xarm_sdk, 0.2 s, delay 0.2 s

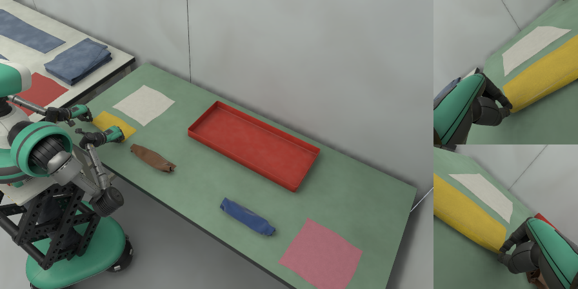R 414 -96 22, 34 -3 -94, 94 2 34, 0, tips 15 37 124, 17 51 125, 6 45 63, -10 43 56, -22 42 51. L 421 128 22, 33 -3 -94, -94 0 -33, 0, tips 9 -43 123, 17 -50 125, 6 -45 62, -10 -43 56, -22 -42 51. Base. Camera -229 -1110 1274, 55 36 -76, 57 -82 3
right.set_servo_cartesian([413.8, -96.5, 21.7, 159.9, 1.7, 90.3])
right.set_gripper_position(0)
right.move_thumb(14.8, 37.5, 124.2)
right.move_index(16.9, 50.8, 125.4)
right.move_middle(6.5, 44.6, 62.9)
right.move_ring(-9.7, 42.9, 55.9)
right.move_little(-21.9, 41.6, 51.0)
left.set_servo_cartesian([420.7, 128.4, 21.9, -160.8, -1.5, -90.5])
left.set_gripper_position(0)
left.move_thumb(8.6, -43.2, 123.2)
left.move_index(17.2, -49.6, 125.1)
left.move_middle(6.4, -45.2, 62.5)
left.move_ring(-10.0, -42.9, 55.7)
left.move_little(-21.7, -41.7, 50.6)
base.move(0.0, 0.0, 0.0)

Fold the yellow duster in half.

right.set_servo_cartesian([406.0, -95.9, 21.1, 159.9, 1.8, 90.3])
right.set_gripper_position(106)
right.move_thumb(14.7, 25.2, 124.0)
right.move_index(14.7, 68.9, 125.3)
right.move_middle(6.5, 43.2, 73.7)
right.move_ring(-10.1, 40.1, 65.2)
right.move_little(-21.7, 39.0, 56.6)
left.set_servo_cartesian([413.0, 129.1, 21.4, -160.8, -1.5, -90.5])
left.set_gripper_position(101)
left.move_thumb(14.8, -25.7, 124.5)
left.move_index(14.6, -67.8, 125.6)
left.move_middle(6.3, -44.7, 72.3)
left.move_ring(-9.9, -40.9, 63.9)
left.move_little(-21.9, -39.7, 55.9)
